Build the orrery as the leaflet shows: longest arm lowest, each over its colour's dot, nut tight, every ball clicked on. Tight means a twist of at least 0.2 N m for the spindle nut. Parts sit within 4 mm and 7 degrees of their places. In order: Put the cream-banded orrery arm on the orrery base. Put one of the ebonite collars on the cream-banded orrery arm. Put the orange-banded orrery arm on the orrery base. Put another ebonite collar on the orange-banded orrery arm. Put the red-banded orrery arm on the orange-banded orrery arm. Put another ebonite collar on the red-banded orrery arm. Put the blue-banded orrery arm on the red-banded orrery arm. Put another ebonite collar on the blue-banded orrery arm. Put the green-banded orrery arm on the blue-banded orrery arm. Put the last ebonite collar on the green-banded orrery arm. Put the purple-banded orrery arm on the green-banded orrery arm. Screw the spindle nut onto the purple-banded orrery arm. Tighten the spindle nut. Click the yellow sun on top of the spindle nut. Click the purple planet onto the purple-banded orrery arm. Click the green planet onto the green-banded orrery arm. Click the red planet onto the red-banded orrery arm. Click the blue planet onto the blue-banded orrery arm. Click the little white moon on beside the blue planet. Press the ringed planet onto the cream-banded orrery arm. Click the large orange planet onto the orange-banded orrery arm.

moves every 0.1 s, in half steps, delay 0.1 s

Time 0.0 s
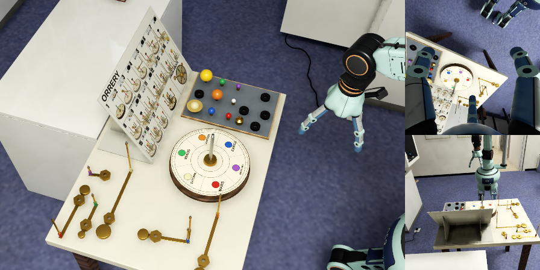C554 R591731430500600500465501406142t500418647i571541647m429541647e652634377

hold
B503500500
B512499499
B524498498
B536498497
B546498497
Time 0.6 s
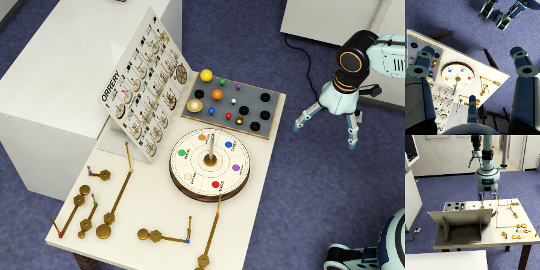C554 R585730433500600501465501406142t500418647i571541647m429541647e648634379

B554497496
B560496495
B564496495
B564496495
B564496495
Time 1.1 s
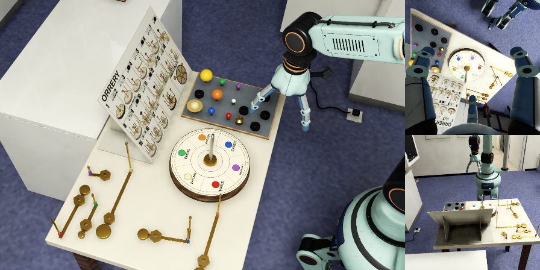C554 R557731447500600500464500407142t500418647i571541647m429541647e621634391

B561496495
B556497496
B548497497
B539497497
B529498497
